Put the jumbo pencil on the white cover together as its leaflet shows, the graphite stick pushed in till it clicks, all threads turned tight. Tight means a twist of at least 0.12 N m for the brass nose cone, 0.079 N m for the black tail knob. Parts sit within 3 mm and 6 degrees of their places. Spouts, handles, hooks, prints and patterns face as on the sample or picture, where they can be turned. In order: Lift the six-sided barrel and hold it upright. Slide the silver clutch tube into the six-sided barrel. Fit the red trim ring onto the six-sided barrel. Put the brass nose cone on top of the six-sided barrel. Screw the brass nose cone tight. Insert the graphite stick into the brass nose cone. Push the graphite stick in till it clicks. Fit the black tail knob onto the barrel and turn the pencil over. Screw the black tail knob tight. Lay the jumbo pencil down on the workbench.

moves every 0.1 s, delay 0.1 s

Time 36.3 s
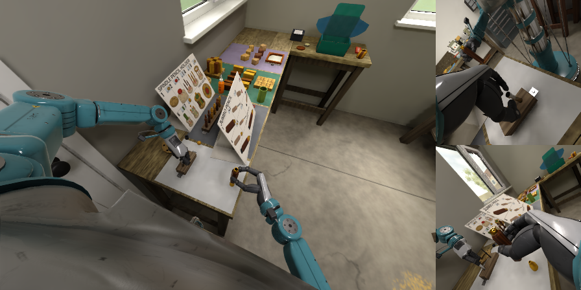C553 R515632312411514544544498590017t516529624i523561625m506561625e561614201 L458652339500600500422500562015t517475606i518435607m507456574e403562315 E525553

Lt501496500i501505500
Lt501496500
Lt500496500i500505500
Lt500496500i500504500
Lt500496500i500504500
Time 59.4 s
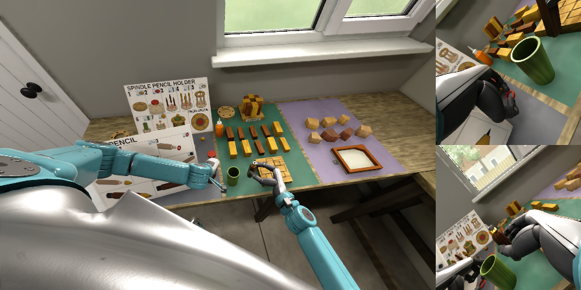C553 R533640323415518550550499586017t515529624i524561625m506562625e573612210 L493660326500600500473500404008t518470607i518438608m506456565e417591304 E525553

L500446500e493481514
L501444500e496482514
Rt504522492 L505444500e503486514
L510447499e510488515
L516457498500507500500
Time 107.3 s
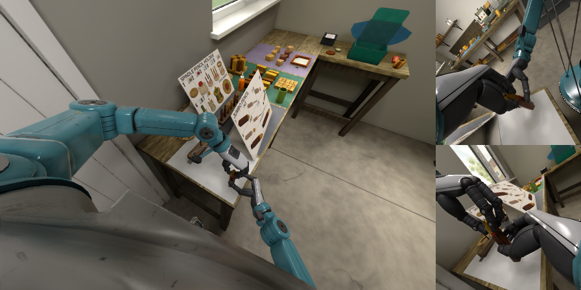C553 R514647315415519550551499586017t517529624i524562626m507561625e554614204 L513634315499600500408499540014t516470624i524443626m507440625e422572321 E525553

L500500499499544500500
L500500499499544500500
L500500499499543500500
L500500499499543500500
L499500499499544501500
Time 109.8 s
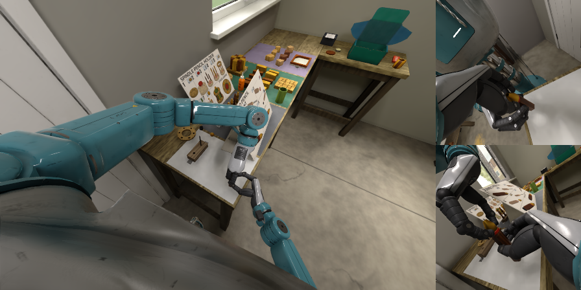C553 R514647315415519550550499586017t516529624i524561626m507561625e554614204 L513634314499600500516500599032t516478625i524431626m507431625e455569325 E525553

L501500500501449500500t500502500i500496500
L501500500500449500500t500498500
L501500501500448500500e453501496
L500500501501448500500
L500500500501448500500
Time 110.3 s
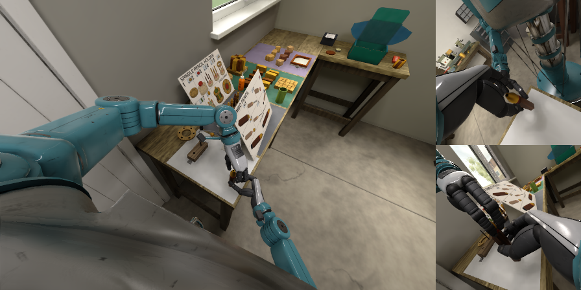C553 R514647315415519550550499586017t516529624i524561626m507561625e554614204 L513634315498600500437499578037t516480624i524427626m507427625e436571324 E525553

L501500499500448499500t499500500e464506487
L501500499500449499500e470523477
L500500501500448500500e478536470
L500501502501447500500
L500500502501447500500
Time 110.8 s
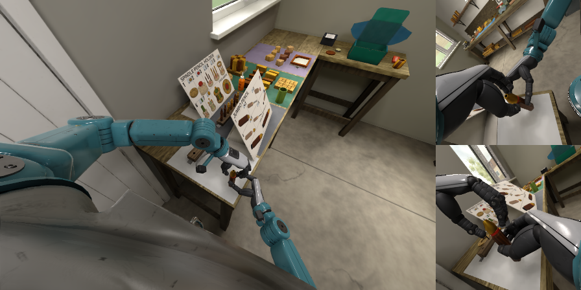C553 R514647315415519550550499586017t516529624i524561626m507561625e554614204 L513634315498600499400498496037t515480624i524427626m507427625e419579315 E525553

L500499502501448500500
L500500502501447500500
L500501501501447501500
L499500500501451501500
L499500500501461501500
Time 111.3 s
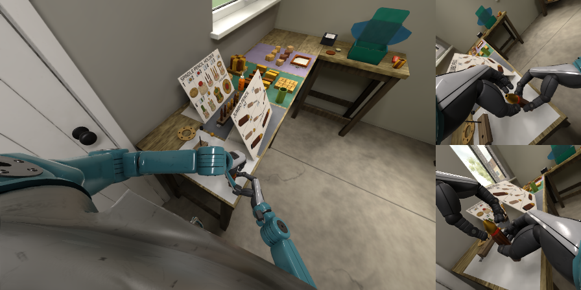C553 R514647315415519550550499586017t516529624i524561626m507561625e554614204 L513633316500600499444499417037t515480624i524427626m507427625e425596302 E525553

L499501500501473501500
L499501499500487502500
L500501499500496501500
hold
hold
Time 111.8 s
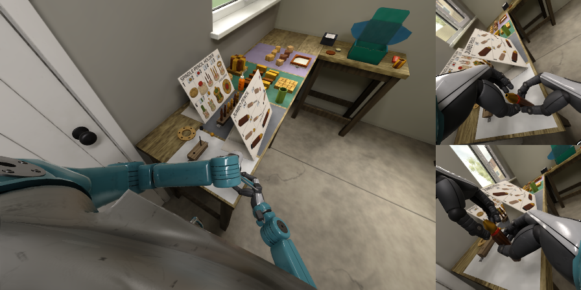C553 R514647315415519550550499586017t516529624i524561626m507561625e554614204 L513633316499600500474499403037t515480624i524427626m507427625e435603296 E525553

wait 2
L500500500500501500500t500495500i500506500m500505500
L500500500500502500500
L500500500500503500500i500506500m500506500
L500500500500503500500t500496500i500506500m500506500
L500500500500504500500t500496500i500506500m500506500
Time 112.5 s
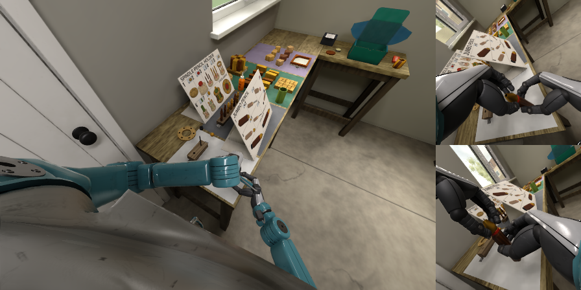C553 R514647315415519550550499586017t516529624i524561626m507561625e554614204 L513634316499600500471499404025t515474624i524434626m507434626e435603296 E525553

L500500500500508500500i500506500m500506500
L500500500500518500500t500496500i500506500m500506500
L500500500500528500500t500501500i500506500m500506500
L500500500499536500500i500507500m500501500e472477520
L501500500499541500500t500497499i499502499m500502499
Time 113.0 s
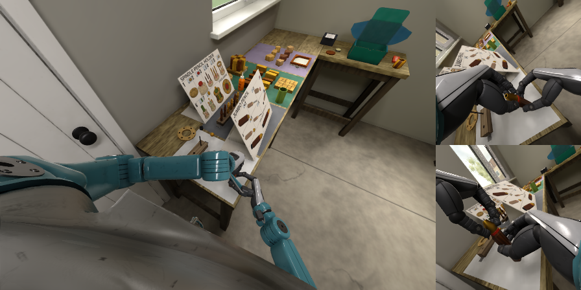C553 R514647315415519550550499586017t516529624i524561626m507561625e554614204 L513633316499600500437499422017t515474625i524443626m507441626e426597302 E525553

L500500499499543500500t500488497i499503498m499504497
L500500499499543500500t501480495i498506497m499508496
L500500499499543499500t502476493i498510496m499510495
L500500500499543499500t501478493
L500500500499543500500
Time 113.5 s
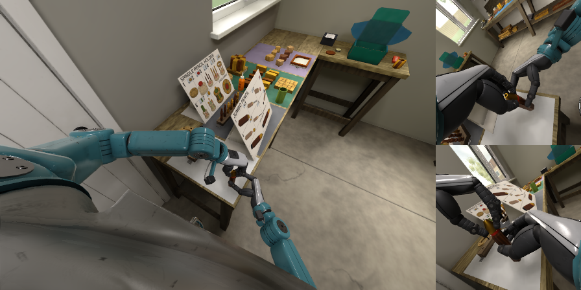C553 R514647315415519550551499586017t516529624i524561626m507561625e554614204 L513634315499600500402499481013t516470624i524443626m506441625e418585310 E525553

Rt501522493m499490496 L500500500499543500500
L500500500499543500500m500511496
L500499500499543500500
L501499499499543500500
L500500499499543500500
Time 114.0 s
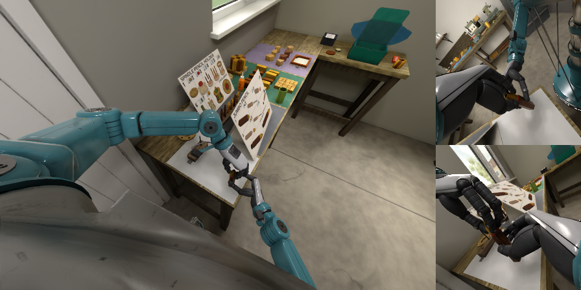C553 R514647315415519550550499586017t516529624i524561626m506561625e554614204 L513634315499600500417499555013t516470624i524443626m507441626e424576319 E525553

L500500499499543500500
L500500499499543500500
L500499500499543500500
L499499500500543500500
L499500500500543500500
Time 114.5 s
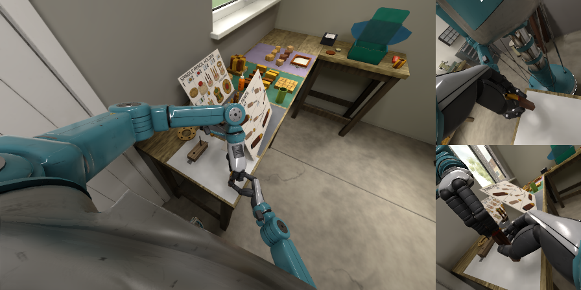C553 R514647315415519550551499586017t516529624i524561626m506561625e554614204 L513633315499600499479501598013t517470624i524443626m507442626e443575323 E525553

L499500500500543500500
L500499500500543500500t497480493i497511496m499509495e536489499
R500500500 L500500500500496500500
Lt494480493m500508496
hold
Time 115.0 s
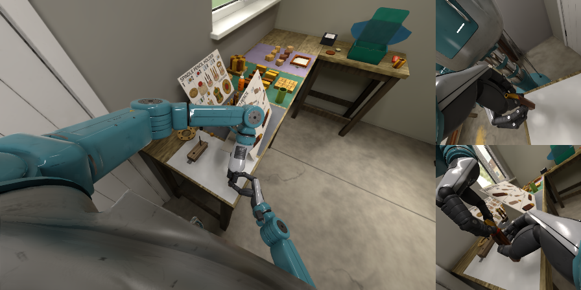C553 R514647315415519550551499586017t516528624i524561625m506561625e553614204 L512634315499600499517501599013t518470624i524442626m506442625e456572323 E525553

hold
hold
L500500500500501500500
Lt497473490i497515494m499513494
Lt498472489m499514493
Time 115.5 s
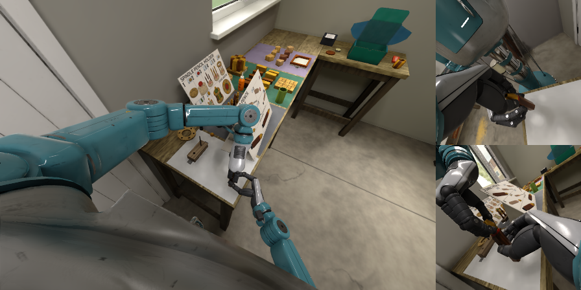C553 R514647315415519550551499586017t516528624i524561625m506561625e554614204 L513634315499600499515501599013t517470624i524442626m506442626e454573323 E525553

L501500500500501500500
Rt500523492m499492496 L501500500500506500500t498472489
L500500500500510500500
L500500500500512500500
L500499500500512500500
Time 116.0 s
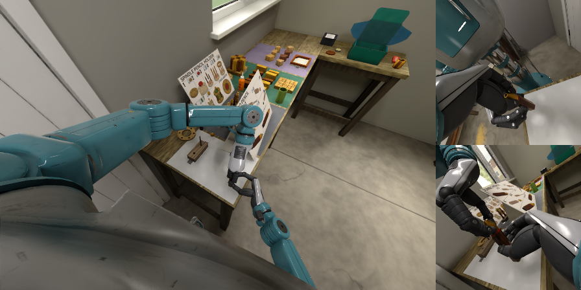C553 R514647315416519550551499586017t516528624i524561625m505561625e554614204 L512634315499600499526502597013t517470624i524443626m506442625e457573323 E525553

L500499500500509500500
Lt496472489
hold
hold
Lt497485495i499508497m500507497
L500499500t501500500i500501500m500501500
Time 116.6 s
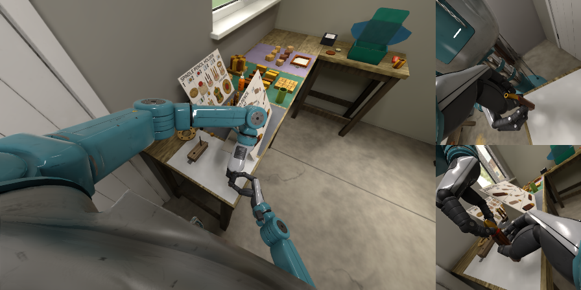C553 R514647315416519550551499586017t516528624i524561625m505560624e554614204 L513634315499600499533502594012t517470624i524443626m506442625e458572323 E525553

L500498500t500501500i500499500m500499500
L500496500t499501500i499499500m500498500
L500492500t498501500i499498500m500497500
L500486500t498502500i499498500m500497500
L500479500t498507499i500489499m500490499
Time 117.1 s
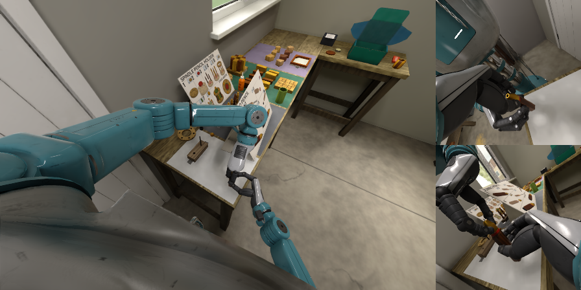C553 R514647315415519550551499586017t515529624i524561625m505561625e554614204 L512632315499600499533502594018t518473625i524440626m506439626e458572323 E525553

L500475500t498506499
L500479500t498502500
L500485500i500497500
L500492500500500500500
L500497500
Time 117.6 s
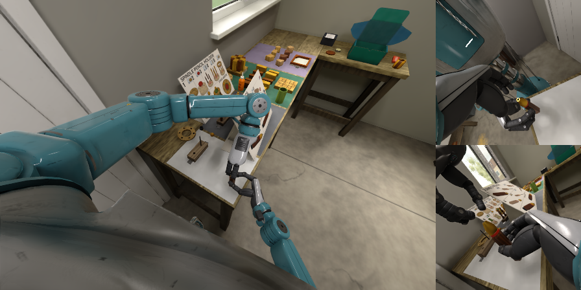C553 R514647315415519550550499586017t514529624i524561625m505562625e554614204 L513622315499600499534501594033t516477624i524429625m506429625e457568325 E525553

hold
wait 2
Lt499504501i499495501m500504498
Lt499514502i497484502m499516487
Lt499526501i496475501m499524470
Lt500530498i495475498m500522456
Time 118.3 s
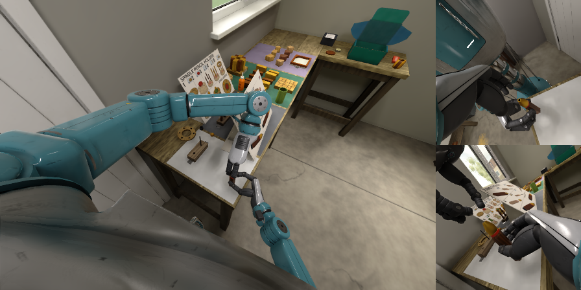C553 R514647315415519550550499586017t514529624i524561625m505562625e554614204 L513621315499600499534501594037t515481625i523423627m506435621e457568325 E525553

Lt501522496i494481496m501512467
hold
Lm501501494
Lm500499496
hold
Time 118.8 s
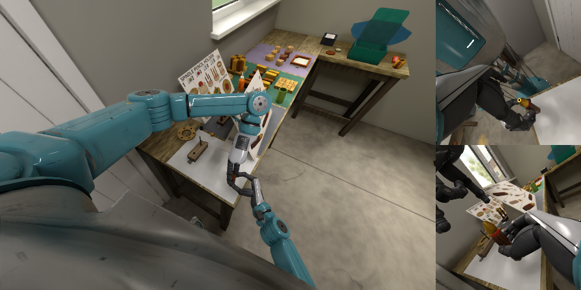C553 R514647315415519550550499586017t514529624i524561625m505562625e554614204 L513621315499600499534501594070t516511623i516395624m506458578e457568325 E525553

Rt503522492i499489496m500491497
hold
hold
hold
hold
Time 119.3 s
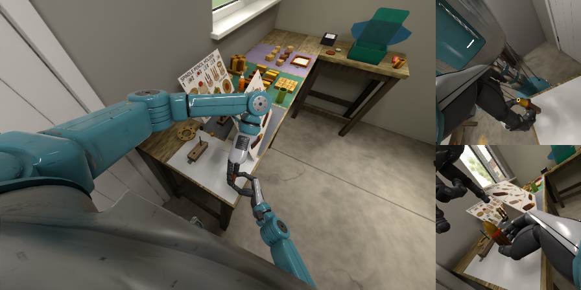C553 R514647315415519550550499586017t514529624i525561625m506562625e554614204 L513621315499600499534501594071t516512623i515395624m506456575e457568325 E525553

hold
hold
hold
hold
hold
Rt504522493m500490496
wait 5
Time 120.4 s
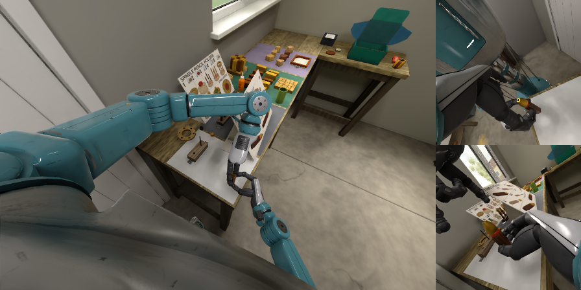C553 R514647315415519550550499586017t515529624i525561625m506562625e554614204 L513621315499600499534501594071t516512623i515395624m506456575e457568325 E525553

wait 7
Rt505522492i497489496
hold
hold
hold
hold
hold
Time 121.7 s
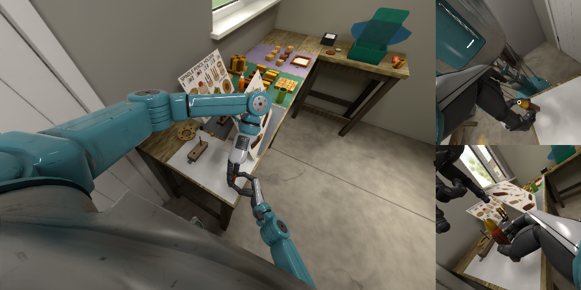C553 R514647315415519550550499586017t517529624i524562625m506561625e554614204 L513621315499600499534501594071t516512623i515395624m506456575e457568325 E525553

Rt502522493i498487496
hold
hold
hold
hold
